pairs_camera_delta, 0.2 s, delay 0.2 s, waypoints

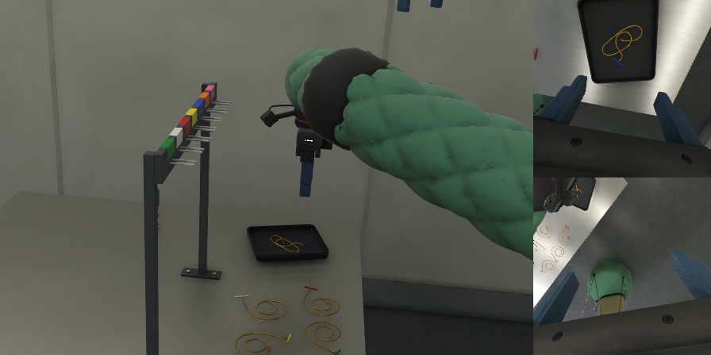R 285 -323 1235, -5 93 37, 67 -24 70, 110. L 80 9 1346, -5 93 37, 11 -36 93, 80. Camera 647, 5 -93 -37

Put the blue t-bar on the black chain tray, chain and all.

done
